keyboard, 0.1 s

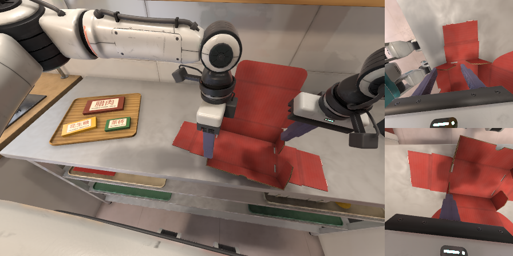R 288 356 268, 0 96 27, -96 -8 28, 0. L 59 352 244, 5 100 -2, 32 0 95, 77. Base. Head 12 50. Camera 436, 0 76 64, 100 0 0

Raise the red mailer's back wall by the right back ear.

R> a1 s4 L> d2 f1 w7
